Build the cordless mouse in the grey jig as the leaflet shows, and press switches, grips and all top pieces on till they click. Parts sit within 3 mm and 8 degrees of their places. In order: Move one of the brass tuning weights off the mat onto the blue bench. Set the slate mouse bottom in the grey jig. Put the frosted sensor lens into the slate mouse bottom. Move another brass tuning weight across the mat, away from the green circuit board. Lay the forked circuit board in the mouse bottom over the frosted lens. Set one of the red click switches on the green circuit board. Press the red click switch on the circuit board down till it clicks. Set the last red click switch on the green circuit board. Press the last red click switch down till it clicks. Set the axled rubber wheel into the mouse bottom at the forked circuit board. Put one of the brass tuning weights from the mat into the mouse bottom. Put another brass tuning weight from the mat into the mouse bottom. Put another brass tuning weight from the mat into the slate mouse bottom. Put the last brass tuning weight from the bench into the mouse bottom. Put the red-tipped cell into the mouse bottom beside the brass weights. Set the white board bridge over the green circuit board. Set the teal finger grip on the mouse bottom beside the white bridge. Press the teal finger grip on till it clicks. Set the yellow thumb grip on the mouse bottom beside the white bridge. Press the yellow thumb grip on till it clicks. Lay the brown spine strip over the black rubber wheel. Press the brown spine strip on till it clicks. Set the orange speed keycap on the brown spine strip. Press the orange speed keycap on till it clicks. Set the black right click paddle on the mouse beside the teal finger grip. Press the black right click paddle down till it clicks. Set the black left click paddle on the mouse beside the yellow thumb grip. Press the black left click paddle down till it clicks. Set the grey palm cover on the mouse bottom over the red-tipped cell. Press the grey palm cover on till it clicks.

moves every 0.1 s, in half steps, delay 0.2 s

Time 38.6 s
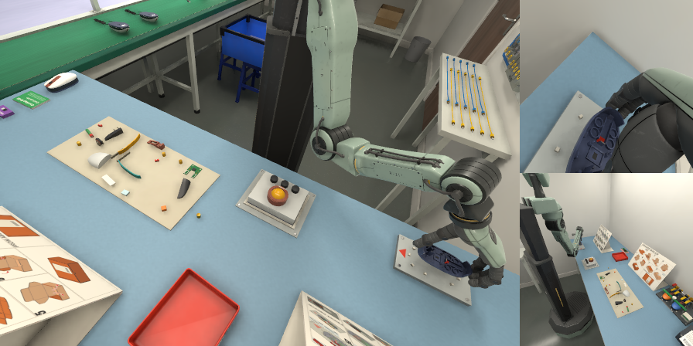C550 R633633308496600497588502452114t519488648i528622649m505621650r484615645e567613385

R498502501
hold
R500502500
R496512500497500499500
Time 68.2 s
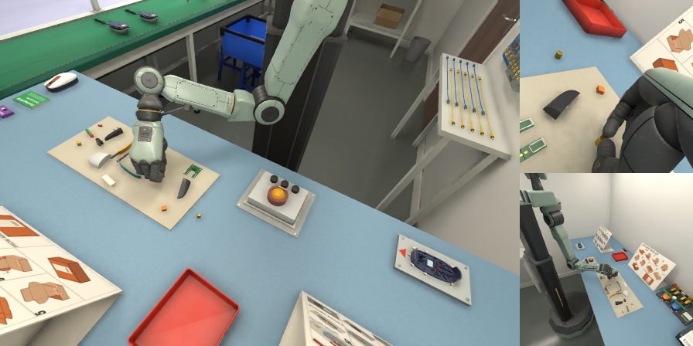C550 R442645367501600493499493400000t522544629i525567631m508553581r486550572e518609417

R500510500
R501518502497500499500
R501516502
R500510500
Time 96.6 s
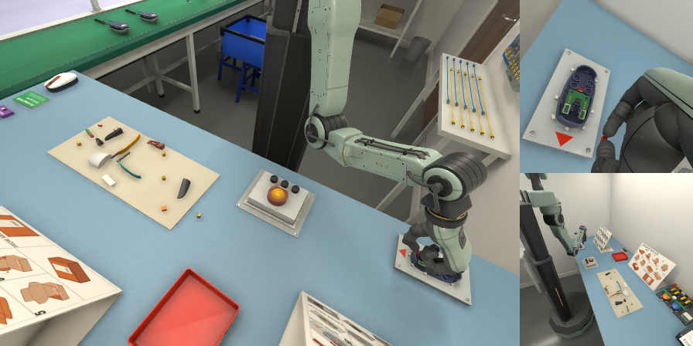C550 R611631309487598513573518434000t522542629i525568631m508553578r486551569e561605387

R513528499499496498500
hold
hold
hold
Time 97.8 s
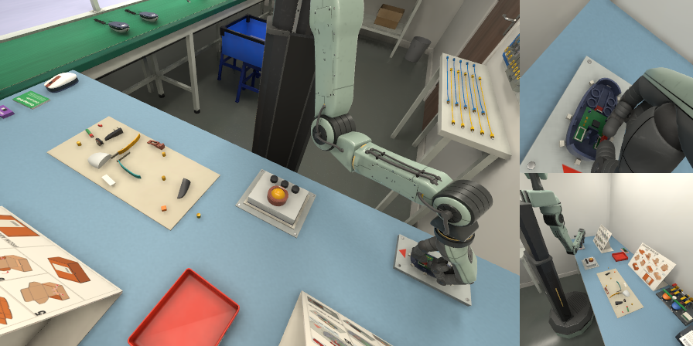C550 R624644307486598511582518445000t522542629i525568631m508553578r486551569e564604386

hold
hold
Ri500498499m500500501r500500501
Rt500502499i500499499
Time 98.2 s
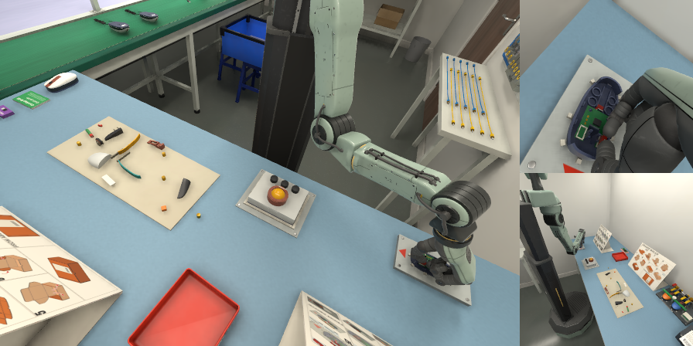C550 R624645307486598511582518445000t522542629i525567630m508553578r486551569e564604386

Rt500499500i500499500m500500499r500500499
Ri500501500m500500499r500500499
hold
Rt500498500i499504500m500500502r500499502
Rt500497500i499505500m500499507r500499506
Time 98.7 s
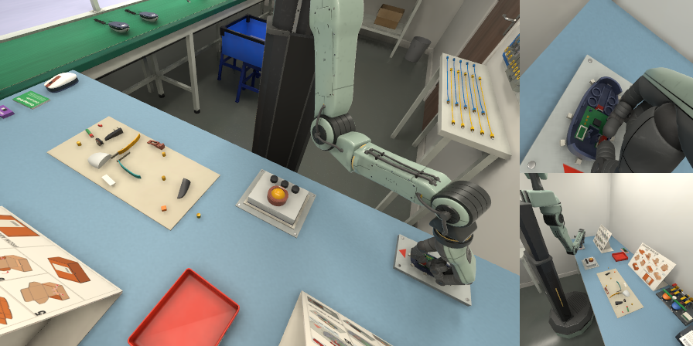C550 R624645307486598510582518445000t522541629i525567630m508553577r486551569e564604386

Rt500498500m500499508r500498507
Rm500500507r500499507
Ri500501500m500500503r500499505
R500496500t500501500m500500503
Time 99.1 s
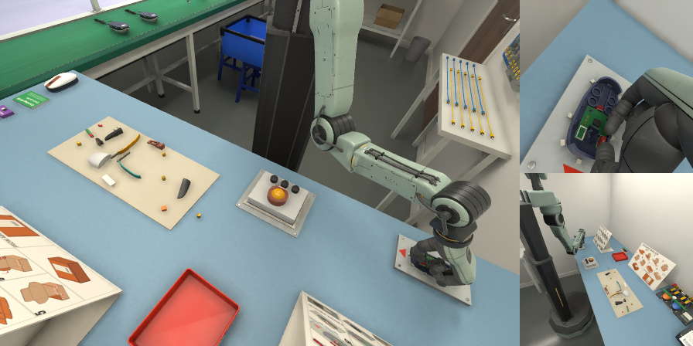C550 R624645307486598510582518445005t522539629i524573631m508552583r486549574e564604386

R500488500m500500503r500500502
R500484500
R498486501498500494500t500503500i500496500
R496492501490502487500t500505500i500495500
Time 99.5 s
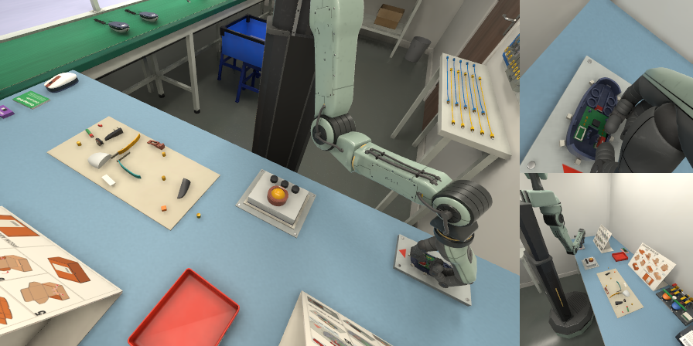C550 R624644307486598510582518445005t522539629i524574631m508552588r486548579e564604386

R494500502486504482500i500495500
R494500502485504478500t500503500i500495500
R496500501485502478500t500503500i501495500
R496502500485502478500t500503500i501495500
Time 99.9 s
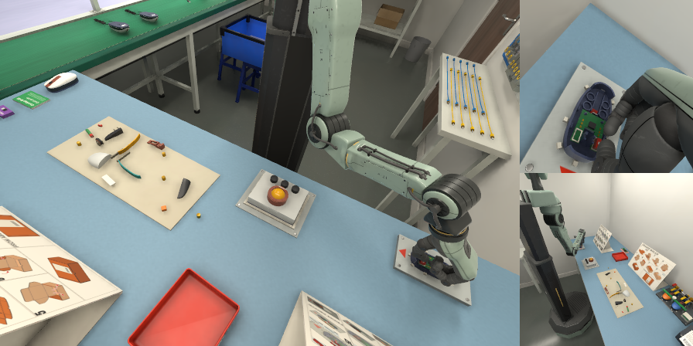C550 R624642307494600505582507443000t522543629i524569631m508552589r486548580e561606391

R497502499489502483500t500504500
R498500501t500504500i500498500
Rt500500499i500499499
Rt501502498i501496498m500500499r500500498
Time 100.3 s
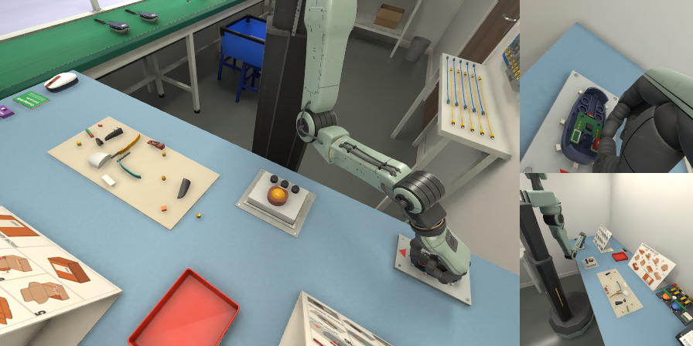C550 R624642307510599494581489442000t522547629i525564631m508552589r486548580e555609399

Rm500500496r500500497
Ri500497499r500500496
R500502500m500500496r500500497
R500508500m500500497r500501497
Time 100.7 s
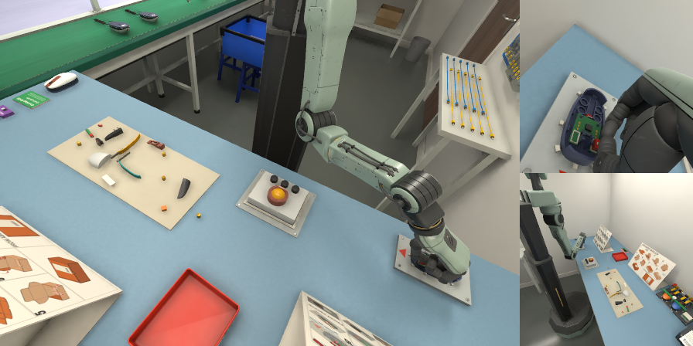C550 R624642307511599494580488442000t522547628i526562630m508552588r486548578e555609399

R503514501
R503518501500498500500
R500516500m500500499
R498516501i500497499r500500499
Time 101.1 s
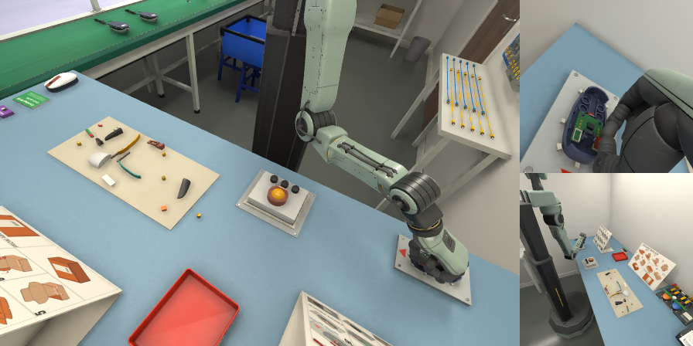C550 R624644307510599494580488442000t522547628i525562631m508553583r486549574e555609399

R498522501t501503499i501497499m500500498r500501498
R498526501m500500497r500501497
R498530501r500501497
Rm500501497
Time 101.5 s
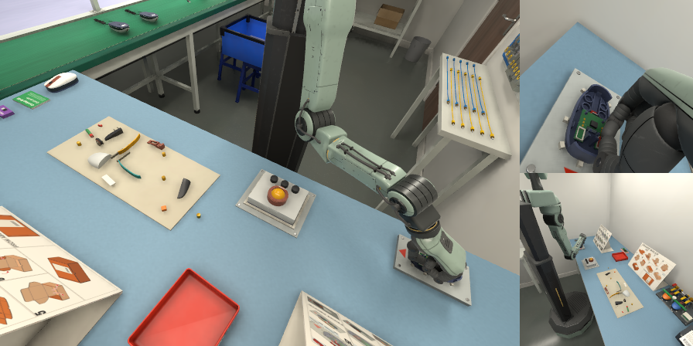C550 R624645307511599494581487442000t522547627i525562630m508553582r486550573e555609400

hold
R501518502
R499508503r500500499
R498498501
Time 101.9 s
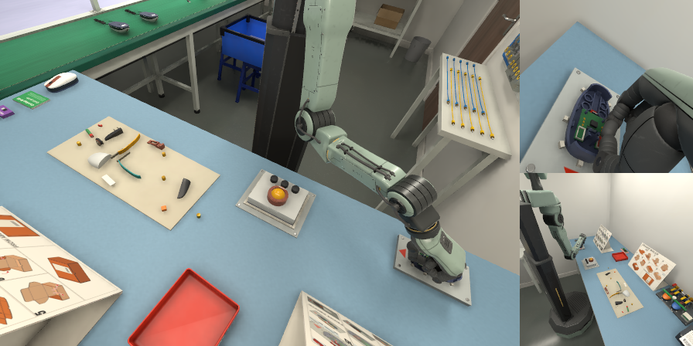C550 R624645307511599494581487442000t523548626i526562629m508554578r486551570e555609399

R498488501t500503500
R498484501
R500486500499502498500
R499492498
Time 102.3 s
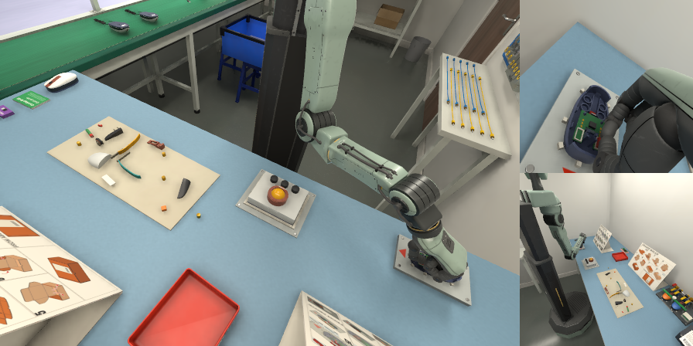C550 R624643307510599494581488442000t522548628i526562631m508554578r486551569e555609399

hold
hold
hold
R488480502500504500500t501502499i500498498m500500501r500500501
R472458505501510502500t500497500i499504500m500499505r500499505
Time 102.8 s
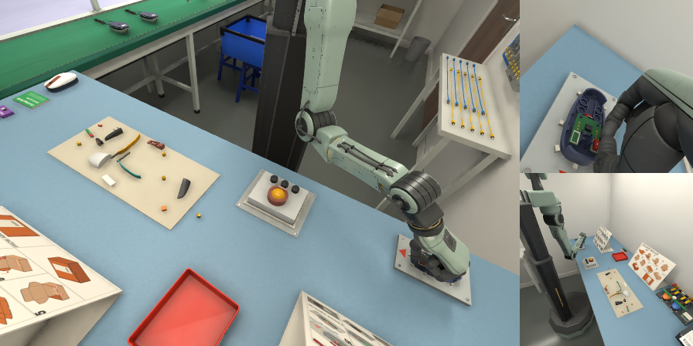C550 R624642306511599494580488442000t522548628i526562631m508554578r486551569e555609399

R441452508501518502500t500491501i498511500m499498509r500499506
R410456511501528502500t500490501i498512500m499499509r500499507
R394466513503534501500m500500503r500499506
R390474515503534501500t500497500m500500503
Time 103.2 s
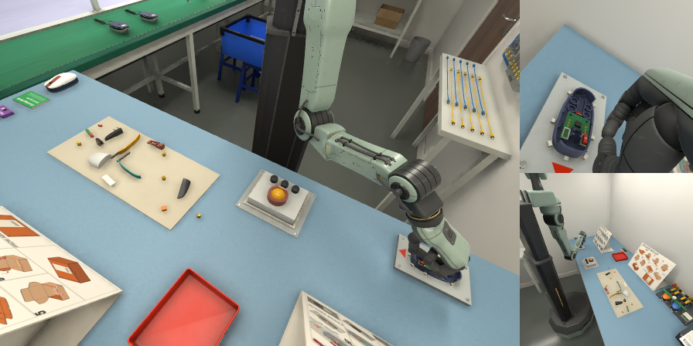C550 R617635307510599493576488436000t522545628i525567630m508552583r486550573e553610402

R391480517503534503500m500500502
R391482519503534503500r500500501
R390486521503534503500m500501501
R386488523503534503500
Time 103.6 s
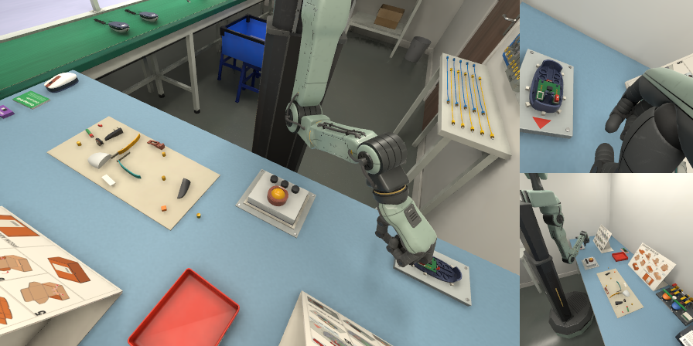C550 R596629310509599492559489420007t522538629i524575630m508552588r486549579e547612412

R387490525501534504500
R390492526503534503500
R391494528503532503500
R389494528503532501500
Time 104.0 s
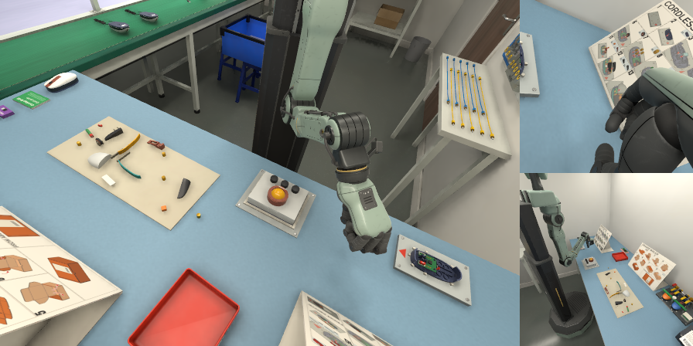C550 R568625315506600492534491406007t522537629i524575630m508552590r486549580e545612422

R389494530503534501500
R390496532503534503500
R391498534503532503500
R390496536501532504500
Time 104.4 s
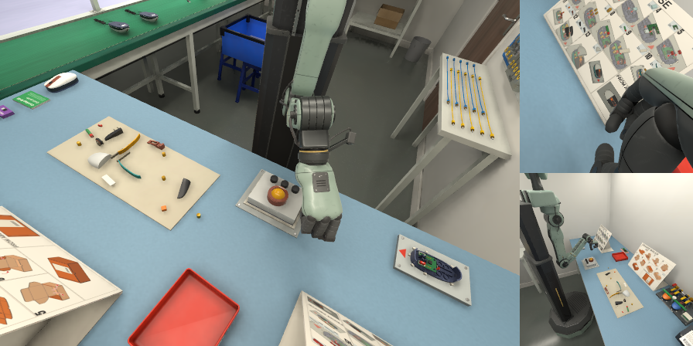C550 R547624321505600493513492401007t522537629i524575630m508553590r486549580e546612429

R390498538503532503500
R391500540503532503500
R391498540503532503500
R393500544503532503500
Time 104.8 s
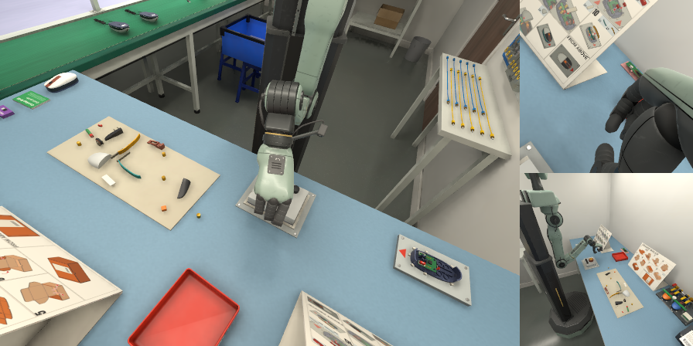C550 R520623330502600493486494401007t522537629i524575630m508553590r486549580e549612431

R393500546503532501500
R394500548503532501500
R394500548503532503500
R395502549503532503500
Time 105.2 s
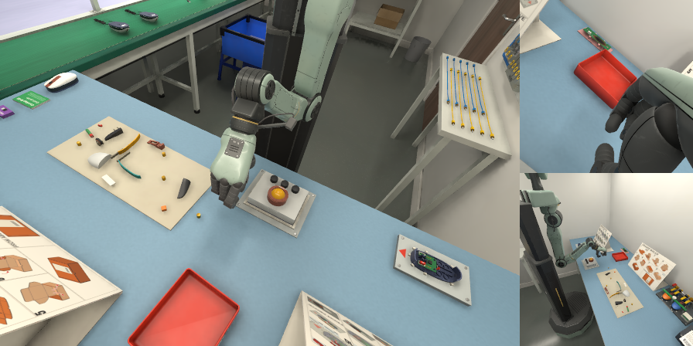C550 R499622338501600494465495406007t522537629i524575630m508553590r486549580e550612428

R395504551503532501500
R398504552503532501500
R399504554503532501500
R398504557503532501500
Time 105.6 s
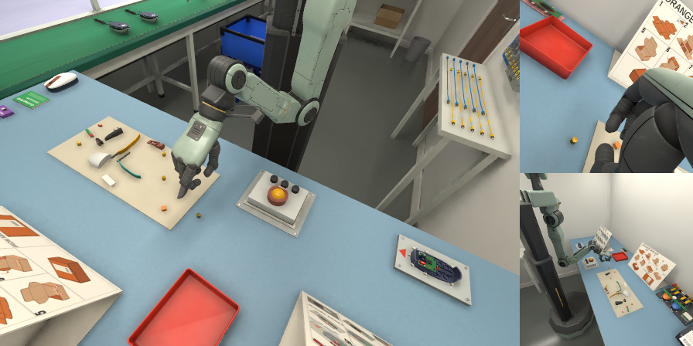C550 R476622348500600495444496417007t522537629i524575630m508553590r486549580e546612423

R398504559503532501500
R401504560503532501500
R402506562503532501500
R401506564503532501500
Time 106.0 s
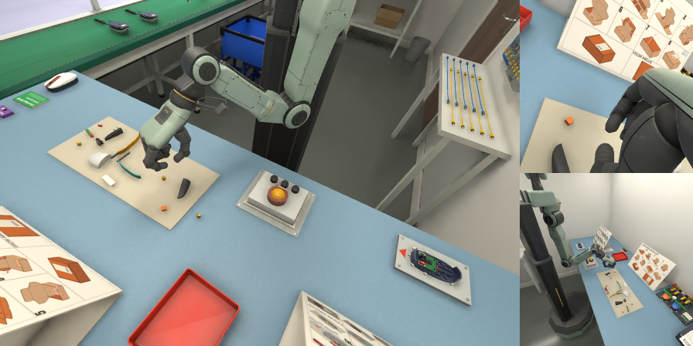C550 R451623362500600496424497435007t522537629i524575630m508553590r486549580e538612419

R403508566503532501500
R406508567503532501500
R406510569503532501500
R406510569503532501500
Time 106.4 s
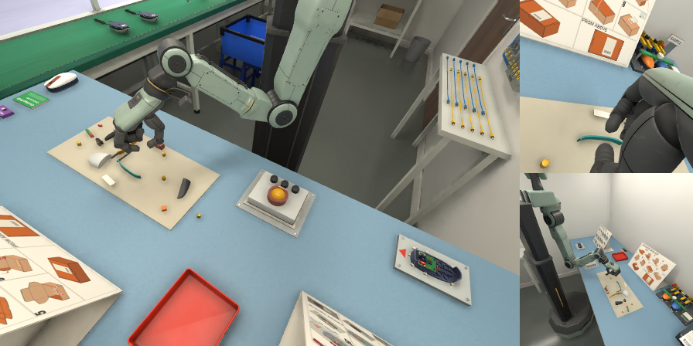C550 R430625376500600497411498455007t522537629i524575630m508553590r486549580e527611417

R409512570503532501500
R410512572503534501500
R411514575503534501500
R412518577503532501500
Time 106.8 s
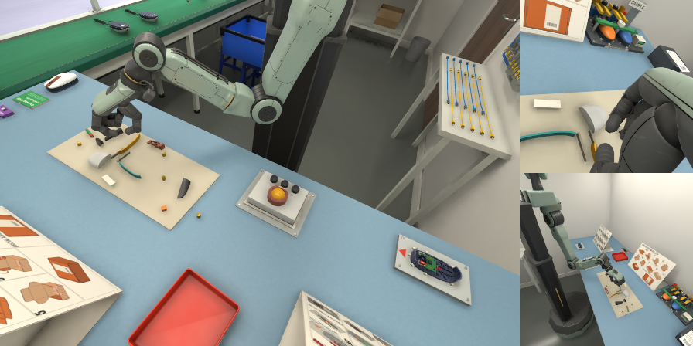C550 R410627391500600498403500478007t522537629i524575630m508553590r486549580e515608417

R414522576501532502500
R418526575501534502500
R420534576503532501500
R428540573503530501500
